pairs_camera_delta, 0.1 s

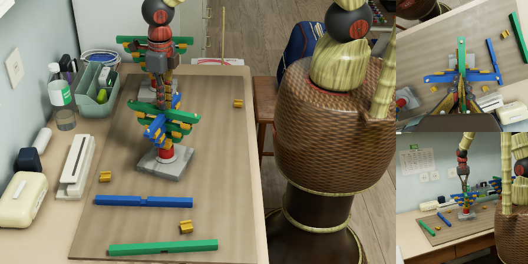R -99 -81 1277, 0 79 61, -35 57 -74, 0. Camera 955, 0 -79 -61

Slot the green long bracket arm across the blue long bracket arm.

position x=+1 y=+10 z=+8 rotation rx=+0.0 ry=+0.1 rz=-0.2
